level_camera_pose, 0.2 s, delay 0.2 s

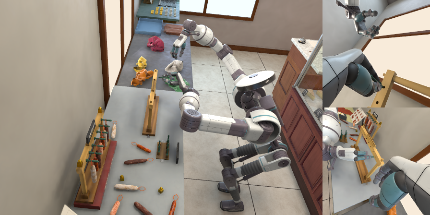R 215 987 1913, 0 100 0, -74 0 -68, 37, tips 22 29 153, 30 87 155, 6 86 154. L 113 1073 1708, -100 0 6, -4 77 -64, 0, tips 21 -46 153, 24 -69 155, 9 -56 78. Base. Camera 1332, 5 62 78, 100 -8 0
R554747728500600500426500432037t500500500i500500500m500500500 L528768677400500506496577436000t500500500i500500500m500500500 B500500500

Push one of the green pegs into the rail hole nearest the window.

L526768677401498512491576436000t502488497i502513496
